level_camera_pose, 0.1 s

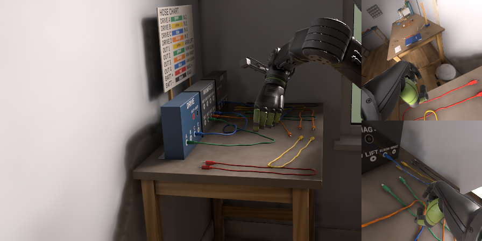R 353 445 1834, -18 98 3, 17 0 99, 17, tips 17 25 106, 17 69 107, 6 44 74, -10 40 66, -21 39 59. L 192 367 1202, -23 97 7, 31 0 95, 9, tips 18 -30 107, 18 -64 108, 7 -43 74, -10 -40 66, -21 -39 59. Base. Camera 504, -2 26 97, 100 7 0
R588611708482598503517500599017t500500500i500500500m500500500r500500500l500500500 L548592550477597507531500595009t500500500i500500500m500500500r500500500l500500500 B500500500

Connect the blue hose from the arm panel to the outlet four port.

R588611708482598503513500599016t500501500i500499500l501500500 Lt499501499m500499499l501500500
